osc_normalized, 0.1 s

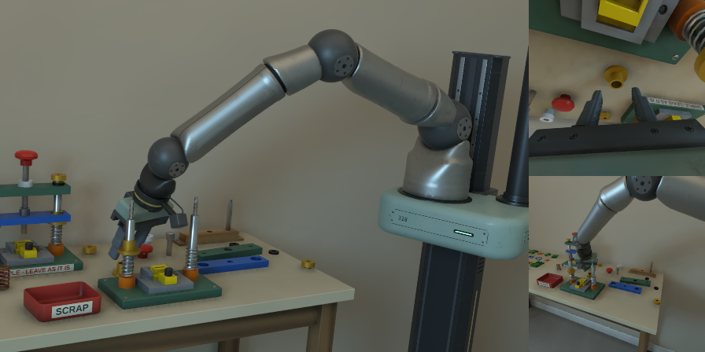R 617 -381 852, 0 -44 -90, 100 1 0, 43. Base. Camera 1639 654 1304, -80 -56 -19, -59 80 9

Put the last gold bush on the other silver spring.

[0.003, 0.001, -0.042, 0.000, 0.000, 0.000, 0.22, 0.000, 0.000, 0.000]
